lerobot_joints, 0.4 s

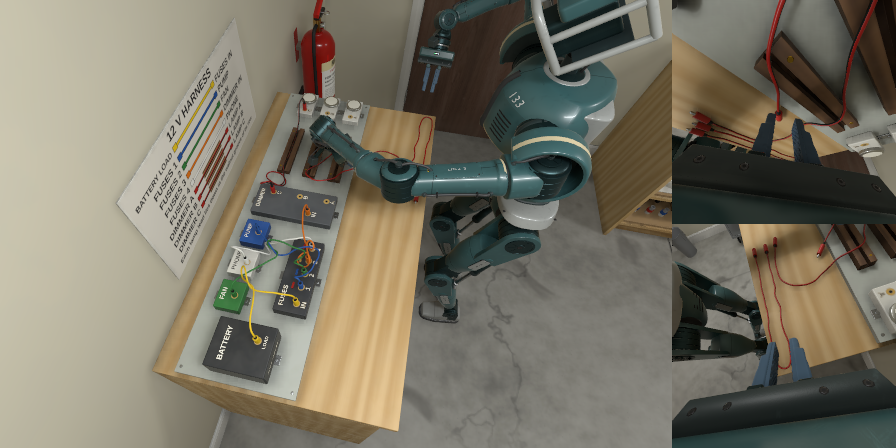R joints 40 98 -55 127 123 -57 111, 306 -273 147, 4 62 -78, 100 -8 -2, 17. L joints 81 14 -97 56 116 -80 70, 512 29 63, -33 -33 -88, 56 -82 10, 24. Torso joints 447. Base. Camera 375 860 1019, 11 -52 -85, -97 -22 1
{"right_j1.pos": 40.3, "right_j2.pos": 97.9, "right_j3.pos": -55.0, "right_j4.pos": 127.3, "right_j5.pos": 123.4, "right_j6.pos": -56.6, "right_j7.pos": 111.2, "right_grip.pos": 16, "left_j1.pos": 81.2, "left_j2.pos": 13.6, "left_j3.pos": -97.3, "left_j4.pos": 55.7, "left_j5.pos": 116.4, "left_j6.pos": -79.7, "left_j7.pos": 69.9, "left_grip.pos": 22, "t1.pos": 446.8, "forward.pos": 0.0, "left.pos": 0.0, "turn_left.pos": 0.0}

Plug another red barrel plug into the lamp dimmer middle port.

{"right_j1.pos": 40.3, "right_j2.pos": 97.9, "right_j3.pos": -55.0, "right_j4.pos": 127.2, "right_j5.pos": 123.4, "right_j6.pos": -56.6, "right_j7.pos": 111.1, "right_grip.pos": 16, "left_j1.pos": 76.7, "left_j2.pos": 9.0, "left_j3.pos": -94.2, "left_j4.pos": 39.5, "left_j5.pos": 123.1, "left_j6.pos": -88.4, "left_j7.pos": 68.2, "left_grip.pos": 22, "t1.pos": 446.8, "forward.pos": 0.0, "left.pos": 0.0, "turn_left.pos": 0.0}
